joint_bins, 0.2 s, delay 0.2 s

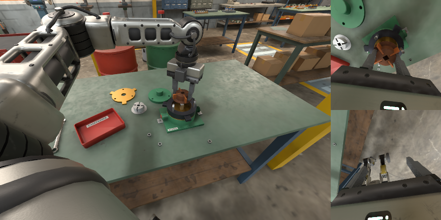R joints 118 58 -95 122 -67 98 -115, 342 -215 1067, 0 0 -100, 0 -100 0, 110. L joints 102 45 -100 93 -82 88 52, 481 220 976, 0 0 -100, 8 -100 0, 49. Torso joints 394. Base. Head 34 43. Camera 109 46 1273, 61 41 -68, 56 -83 0

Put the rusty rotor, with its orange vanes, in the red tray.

128 128 128 128 128 128 128 255 137 156 122 153 128 129 115 91 127 128 128 128 128 128
